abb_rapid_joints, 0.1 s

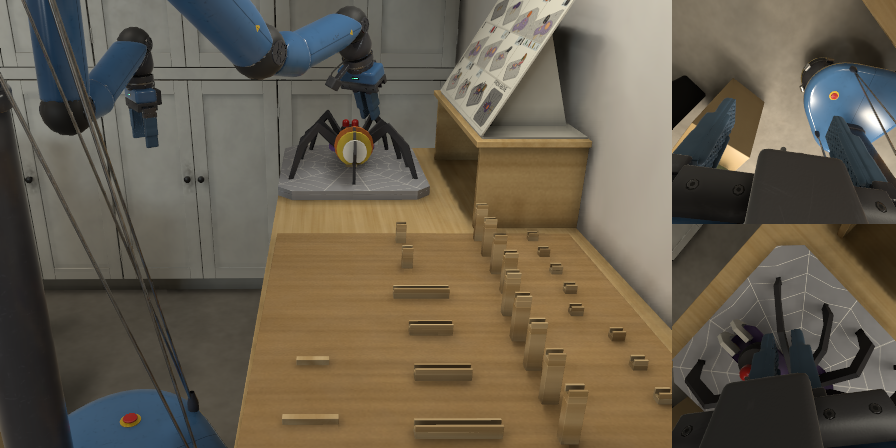R joints -26 44 56 -1 -76 2, 701 81 132, 38 16 -91, 40 -92 0, 16. L joints 47 -11 123 0 -112 -47, 270 420 56, 0 1 -100, 0 -100 -1, 94. Torso joints 690. Base. Camera -185 -1131 470, 51 77 -38, 84 -55 1
T_ROB_R: MoveAbsJ [-25.8,43.8,56.2,-1.1,-75.8,2.4], vmax, fine, tool0;
T_ROB_R: g_MoveTo 15.9;
T_ROB_L: MoveAbsJ [47.0,-10.5,123.3,-0.1,-112.4,-47.1], vmax, fine, tool0;
T_ROB_L: g_MoveTo 94.0;
Set_torso [690.3];
Set_base [0.0,0.0,0.0];

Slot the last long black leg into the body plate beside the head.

T_ROB_R: MoveAbsJ [-25.8,44.3,59.1,-1.0,-79.2,2.3], vmax, fine, tool0;
Set_base [-0.1,-0.1,0.0];
